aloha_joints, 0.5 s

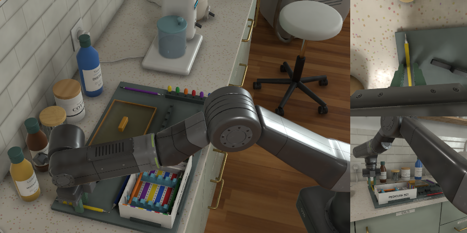R joints 6 65 35 0 80 20, 765 -139 28, 0 0 -100, -43 -90 1, 20. Torso joints 441. Base. Camera 664 570 1007, -14 -70 -70, -98 19 0
[0.102, 1.137, 0.617, -0.005, 1.388, 0.344, 0.18, 0.441, 0.000, 0.000, 0.000]

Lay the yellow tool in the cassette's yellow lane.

[0.102, 1.141, 0.620, -0.005, 1.381, 0.343, 0.00, 0.441, 0.000, 0.000, 0.000]
